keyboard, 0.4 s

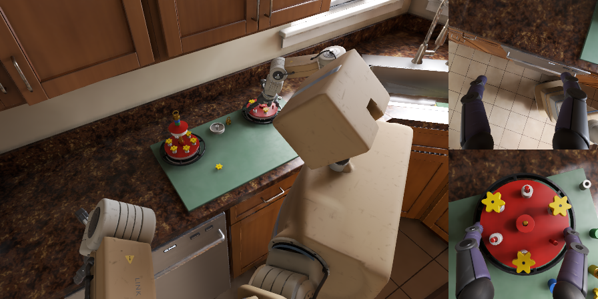R 146 869 1149, -11 88 46, 97 1 23, 126, tips 0 -76 144, 0 76 145. L -292 622 305, -37 88 30, 63 0 78, 126, tips 0 75 146, 0 -74 147. Base. Camera 917, -3 70 71, 100 4 0

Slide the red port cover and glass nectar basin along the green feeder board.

R> a18 s45 x6 thumb 0 -1 0 index 0 -3 0
